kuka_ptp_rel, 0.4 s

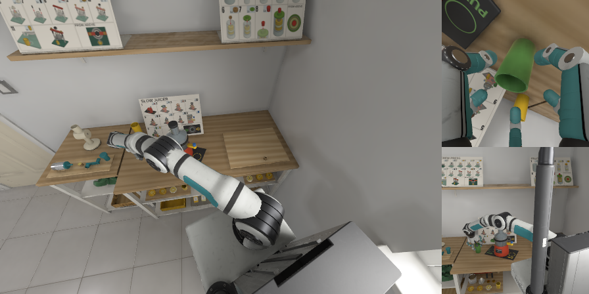R joints -32 73 44 -33 52 6, 786 333 867, 44 -23 -87, 67 72 15, 86, tips 0 -51 147, 49 -16 146, 30 42 147, -30 42 146, -49 -16 147. Torso joints 707. Base. Camera 11 156 1647, 56 -28 -78, -45 -89 0

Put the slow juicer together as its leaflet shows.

PTP_REL {A1 1.48, A2 7.76, A3 -9.52, A4 1.25, A5 0.30, A6 -3.01}
GRIP(76.5)
SET_thumb({thumb_x 0.0, thumb_y 0.3, thumb_z 0.1})
SET_index({index_x 0.3, index_y -0.5, index_z 0.1})
SET_middle({middle_x -0.3, middle_y -0.1, middle_z 0.1})
SET_ring({ring_x 0.2, ring_y 0.0, ring_z 0.1})
SET_little({little_x -0.2, little_y 0.9, little_z 0.1})
